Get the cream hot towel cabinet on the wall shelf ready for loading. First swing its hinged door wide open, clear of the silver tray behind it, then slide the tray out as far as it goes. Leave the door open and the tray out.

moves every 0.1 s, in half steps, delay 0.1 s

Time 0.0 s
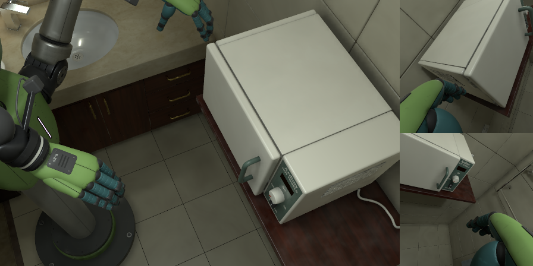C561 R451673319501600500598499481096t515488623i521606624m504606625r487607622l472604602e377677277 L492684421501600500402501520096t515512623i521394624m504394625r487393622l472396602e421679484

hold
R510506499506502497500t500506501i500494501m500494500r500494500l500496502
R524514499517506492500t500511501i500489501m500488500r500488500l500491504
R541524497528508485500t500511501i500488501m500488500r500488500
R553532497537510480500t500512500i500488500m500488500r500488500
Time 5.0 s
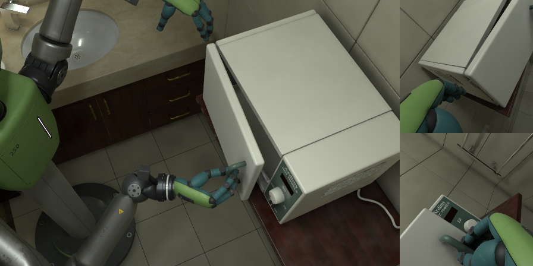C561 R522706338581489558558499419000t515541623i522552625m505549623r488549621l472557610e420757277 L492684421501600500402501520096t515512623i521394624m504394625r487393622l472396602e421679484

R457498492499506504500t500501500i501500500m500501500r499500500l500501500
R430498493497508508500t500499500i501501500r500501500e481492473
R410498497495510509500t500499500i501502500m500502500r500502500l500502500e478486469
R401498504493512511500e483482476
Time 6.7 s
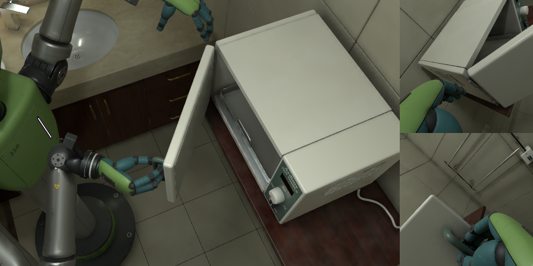C561 R480706341590507543543500410005t516537623i522558625m505555624r487557622l472563610e418748273 L492684421501600500402501520096t515512623i521394624m504394625r487393622l472396602e421679484

Rt499487501m500514501r500508499l500509500
R496500501i499506500r500507500l499508500
R496500501m499504501
R483498492500498500500r500504500
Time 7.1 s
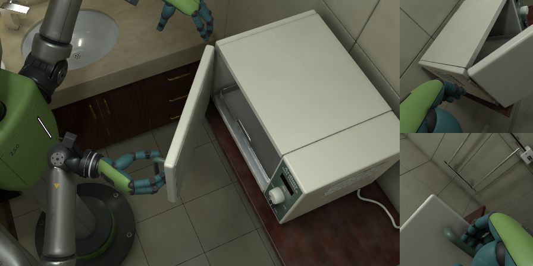C561 R480706342590507543543500410035t515521624i522571625m505571625r487569622l473573610e418748273 L492684421501600500402501520096t515512623i521394624m504394625r487393622l472396602e421679484

R463496477500494502500
R450494451502494502500e454506450
R449492427501494504500e434508435
R469492409501494506500e418516429
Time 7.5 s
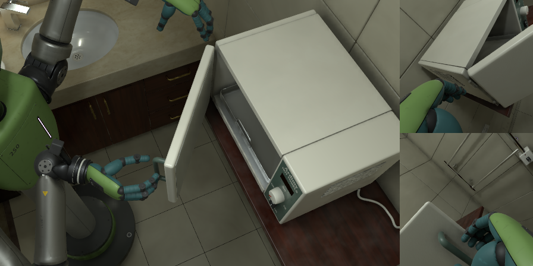C561 R473706337589508546546501411036t515521624i521572625m504572626r487573622l472575610e413749267 L492684421501600500402501520096t515512623i521394624m504394625r487393622l472396602e421679484

R503492400503494508500e415522437
R545492413503488510500e435522457
R579492431501478510500e461520477
R598494456501470506500e490516497
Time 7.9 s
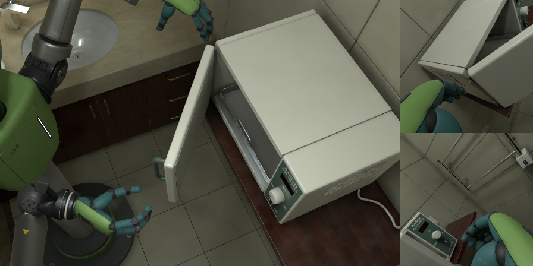C561 R473704317585512551551505414036t515521624i521572625m504572626r487573622l472575610e397753254 L492684421501600500402501520096t515512623i521394624m504394625r487393622l472396602e421679484

R606496473501466504500e511510509
R602498487501464504500
R591500497500466502500
R574500505500470500500
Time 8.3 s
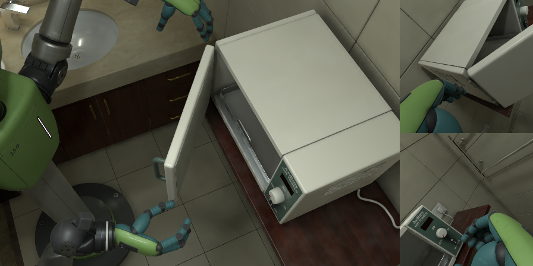C561 R494703311569515571570508429036t515521624i521572625m504572626r487573622l472575610e398755255 L492684421501600500402501520096t515512623i521394624m504394625r487393622l472396602e421679484

R557500509500476500500
R537500507500484500500
hold
R504500502
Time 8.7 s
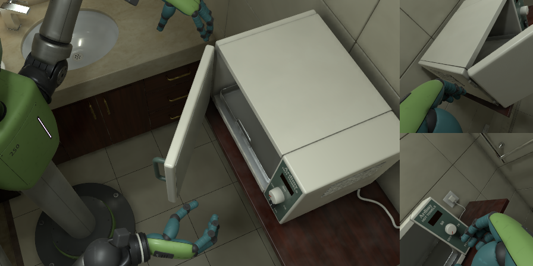C561 R506703312555516582582508443036t515521624i521572625m504572626r487573622l472575610e404754260 L492684421501600500402501520096t515512623i521394624m504394625r487393622l472396602e421679484

hold
hold
hold
R505504525501486496500t500497500i500503500m500503500r500503500l500503500
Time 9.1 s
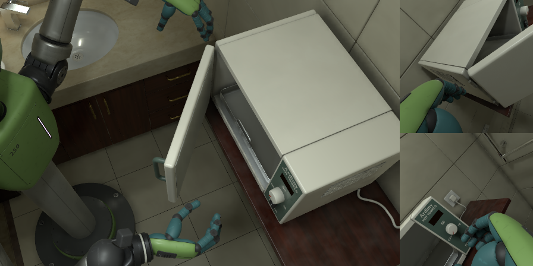C561 R506703313555515582582508443036t515521624i521572625m504572626r487573622l472575610e404754260 L492684421501600500402501520096t515512623i521394624m504394625r487393622l472396602e421679484

R512510552501472494500t500492500i500509500m500509500r500509500l500508500
R513514568503462494500t500488500i500512500m500512500r500511500l501508500
R509512574503458492500t500491500i500509500r500509500
R499510572503458492500l500505499
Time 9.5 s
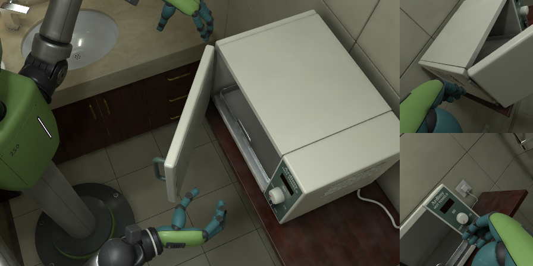C561 R508705322540513591591506459050t515515624i521580625m504580626r487580622l472582610e409757264 L492684421501600500402501520096t515512623i521394624m504394625r487393622l472396602e421679484

R485510571503458492500
R462506562499464494500e512514518
R441502555495472491500l500501500e498512502
R426498555490482487500
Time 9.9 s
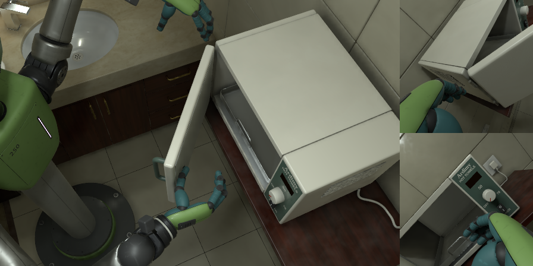C561 R501706339510511599599500490059t515510624i521584625m504584626r487585622l472587609e414762271 L492684421501600500402501520096t515512623i521394624m504394625r487393622l472396602e421679484

R418498562486490482500
R412494577481498477500
R410494589479504475500
R418494603477506475500
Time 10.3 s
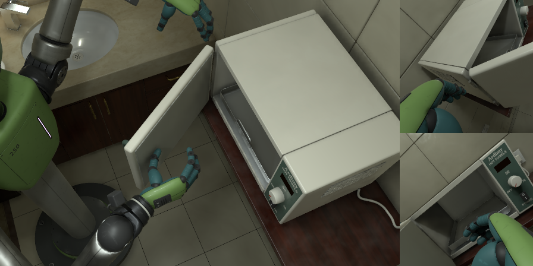C561 R486706351506520598599487496059t515510624i521584625m504584626r487585622l473587609e411763268 L492684421501600500402501520096t515512623i521394624m504394625r487393622l472396602e421679484

R430494606477508477500
R443496612477508477500
R453496615477508477500
R470498607478506481500t501499500
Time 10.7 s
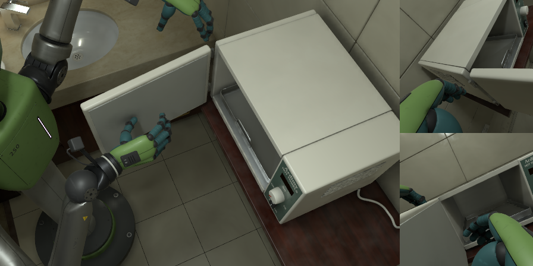C561 R470706373517534592595468494059t515510624i521584625m504584626r487585622l473587609e416757272 L492684421501600500402501520096t515512623i521394624m504394625r487393622l472396602e421679484

R484498593480506485500
R492500576483506488500t500499500
R499500552487504490500
R511500505485504490500
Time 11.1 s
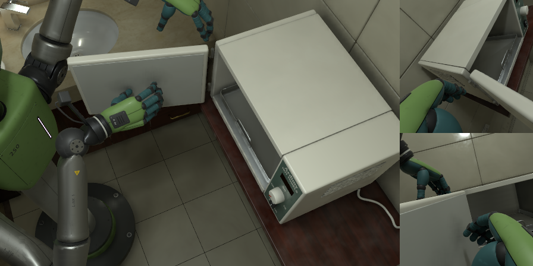C561 R466706394526545586590456495060t515509624i521584625m504584626r487585622l473587609e426748285 L492684421501600500402501520096t515512623i521394624m504394625r487393622l472396602e421679484

R523500463481506490500
R543506435475506487500e470478450
R564512425472508484500e466480447
R582516430470508484500
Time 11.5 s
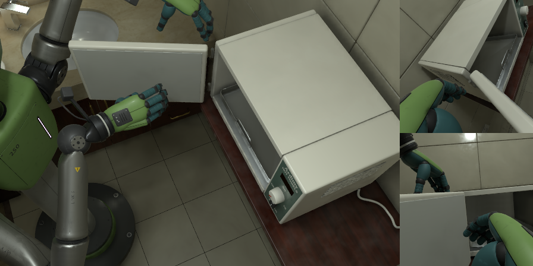C561 R471707389533554577586448499060t515509624i521584625m504584626r487585622l473587609e424743281 L492684421501600500402501520096t515512623i521394624m504394625r487393622l472396602e421679484

R592520439468508484500
R597522450468508482500
R604524457468508482500
R607526467468508482500e510484515
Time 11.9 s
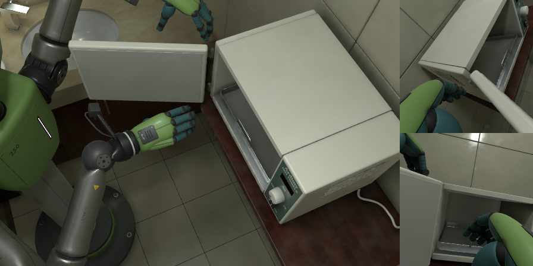C561 R491711375545565561579439507060t515509624i521584625m504584626r487585622l473587609e421740276 L492684421501600500402501520096t515512623i521394624m504394625r487393622l472396602e421679484

R606526475468510482500e515482524
R597524486466510482500e520482533
R583520496468508482500e522484537
R560514506474508485500
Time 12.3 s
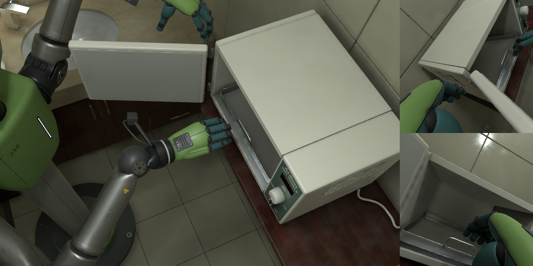C561 R514717369557571541571432518060t515509624i521584625m504584626r487585622l473587609e424737281 L492684421501600500402501520096t515512623i521394624m504394625r487393622l472396602e421679484

R537508509479506487500
R517502506489504493500
hold
R500500500
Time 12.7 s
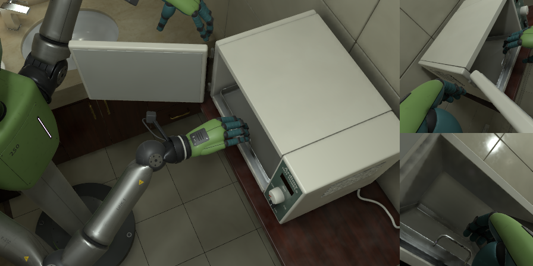C561 R523719370565571528566429526060t515509624i521584625m504584626r487585622l473587609e427735287 L492684421501600500402501520096t515512623i521394624m504394625r487393622l472396602e421679484

hold
R502502502
R515508508
R527516513498498500500
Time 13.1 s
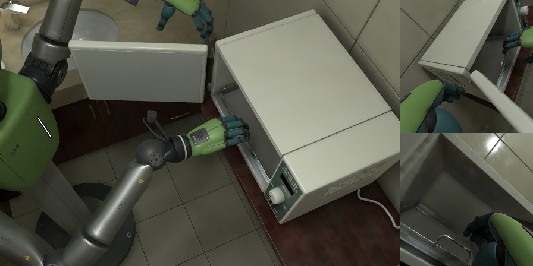C561 R524719370565570528565429526060t515509624i521584625m504584626r487585622l473587609e427735287 L492684421501600500402501520096t515512623i521394624m504394625r487393622l472396602e421679484

R528524516
R523528511
R511530505
R500530500498500498500
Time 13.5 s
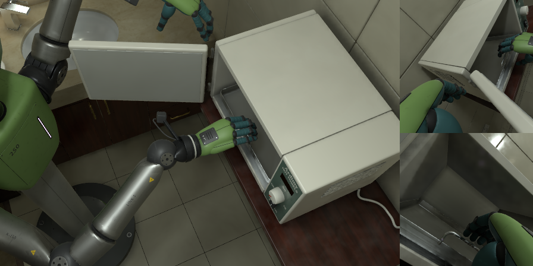C561 R529724372565571528565429527060t515509624i521584625m504584626r487585622l473587609e429737291 L492684421501600500402501520096t515512623i521394624m504394625r487393622l472396602e421679484

R485526494
R473518489
R464508483
R452504478e477502459
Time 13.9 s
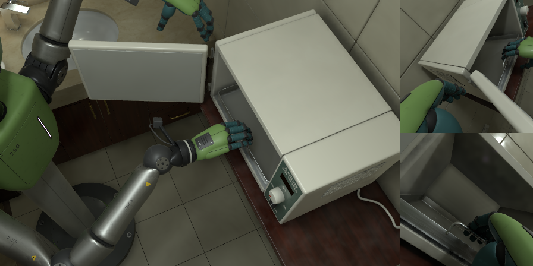C561 R526729371566570527564429528062t515509624i521587625m504584626r487587622l473587609e428741288 L492684421501600500402501520096t515512623i521394624m504394625r487393622l472396602e421679484

R437502472500500502500i500496500r500496500
R426500466i500495500
R416502463r501495500
R414502463i500495501
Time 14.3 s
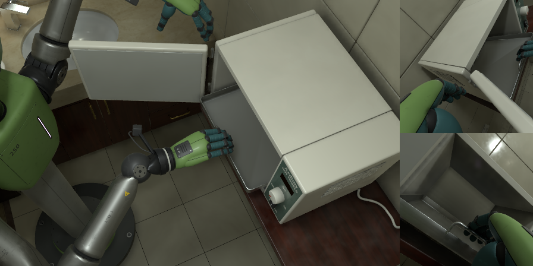C561 R512728365566570527565429528062t515509624i521586625m504584626r487587622l473587609e422742278 L492684421501600500402501520096t515512623i521394624m504394625r487393622l472396602e421679484

R420502464i501495501r501495500
R429502469i501494501
R442504477i500494500
R456504482r500495499e470496470
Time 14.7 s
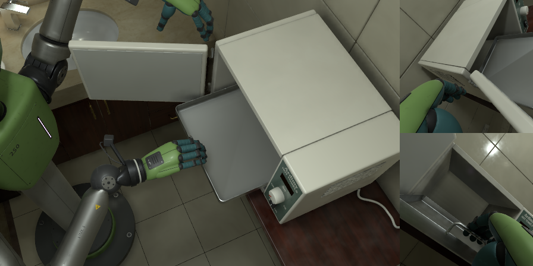C561 R496728357566570527564429528061t515509624i522585626m504584626r488585622l473587609e413744267 L492684421501600500402501520096t515512623i521394624m504394625r487393622l472396602e421679484

R464504485
R470502486
R481502492
Ri500494500r500495500
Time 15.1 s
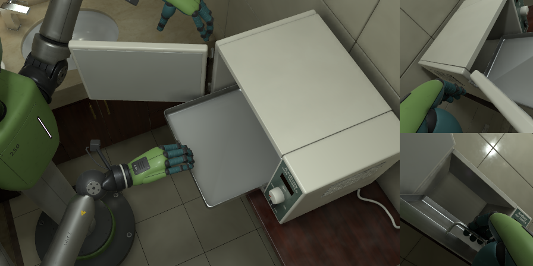C561 R489729354565571527565429528062t515509624i521587625m504584626r488587621l473587609e407744262 L492684421501600500402501520096t515512623i521394624m504394625r487393622l472396602e421679484

Ri500492500
Ri500491500r500493500
R492496497t500497500i500494500m500504500r500496500l500503500
R492482497t500491500i500501501m500509500r500503501l500507498
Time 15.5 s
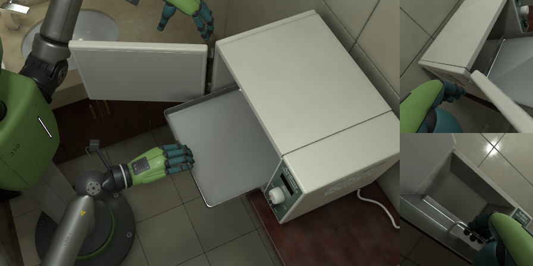C561 R489729354565571527565430528062t515509624i521588625m504585626r488588621l473587609e407744261 L492684421501600500402501520096t515512623i521394624m504394625r487393622l472396602e421679484

R490462497502500498500t500486500i500507501m500514500r500509501l500511496
R481442492i500510501r500511500
R473438487i500509500r500509499
R462442483i500505499l499504498
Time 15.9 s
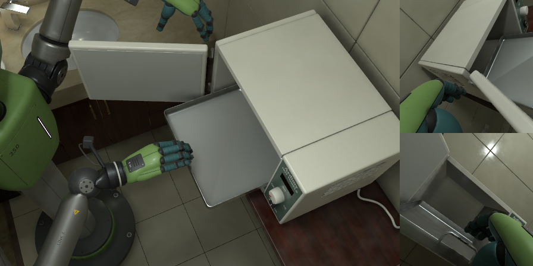C561 R486720353565571528565429528087t515495624i521596626m504598626r488597622l473596606e407740261 L492684421501600500402501520096t515512623i521394624m504394625r487393622l472396602e422679484

R452452480
R456464480e468474480
R464476483
R479488489
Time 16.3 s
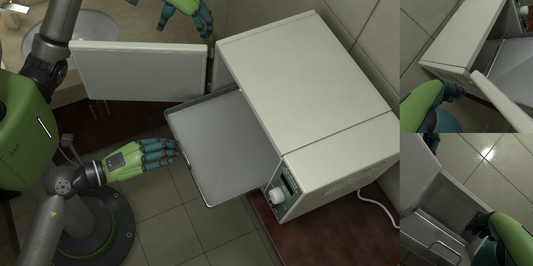C561 R476710348565570528565429528090t515494624i521599625m504599626r487600621l473597606e400732256 L492684421501600500402501520096t515512623i521394624m504394625r487393622l472396602e421679484

hold
hold
hold
hold
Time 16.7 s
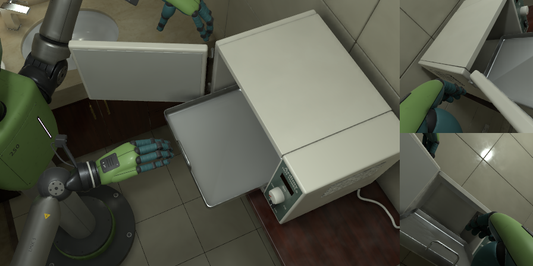C561 R475710348565570528565429528090t515494624i521599625m504599626r487600621l473597606e399732256 L492684421501600500402501520096t515512623i521394624m504394625r487393622l472396602e421679484

hold
hold
hold
hold
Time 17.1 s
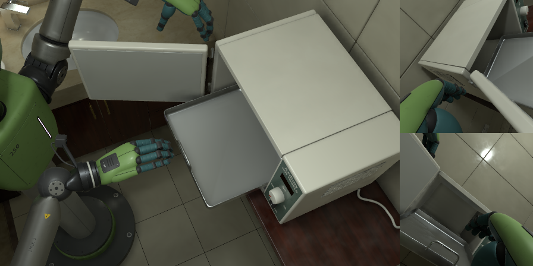C561 R475710348565570528565429528090t515494624i521599625m504599626r487600621l473597606e399732256 L492684421501600500402501520096t515512623i521394624m504394625r487393622l472396602e421679484

hold
hold
hold
hold
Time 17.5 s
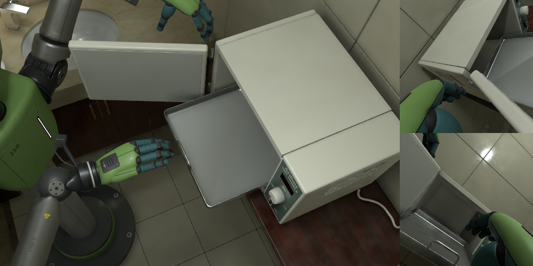C561 R475710348565570528565429528090t515494624i521599625m504599626r487600621l473597606e399732256 L492684421501600500402501520096t515512623i521394624m504394625r487393622l472396602e421679484

done
